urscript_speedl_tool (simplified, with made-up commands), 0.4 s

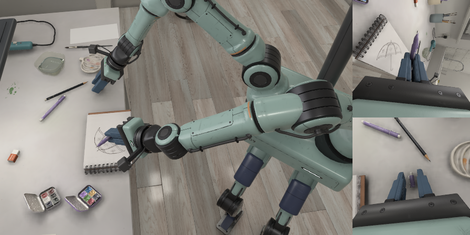R -296 822 808, -63 77 -10, -15 0 99, 28. L -177 698 496, -75 50 43, -32 -85 42, 9. Camera 846, 0 78 62, 100 0 0

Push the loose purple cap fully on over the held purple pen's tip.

right: speedl(in_tool([-0.002, 0.001, 0.009, 0.00, 0.00, 0.00]), a=5)
right: rq_move(180)
left: speedl(in_tool([0.000, 0.000, 0.000, 0.00, 0.00, 0.00]), a=5)
left: rq_move(255)
